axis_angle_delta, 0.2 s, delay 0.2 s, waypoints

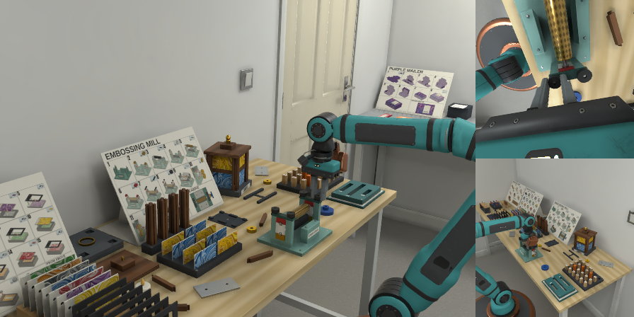R 339 -36 124, 1 0 -100, 98 -21 1, 23. Base. Camera -58 1509 756, 38 -87 -31, -91 -41 2

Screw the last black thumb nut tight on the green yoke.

position: 0.0 0.1 0.0; rotation: 0.01 0.01 -1.00 56.6; gripper: 0.0
base: 0.0 -0.1 0.0
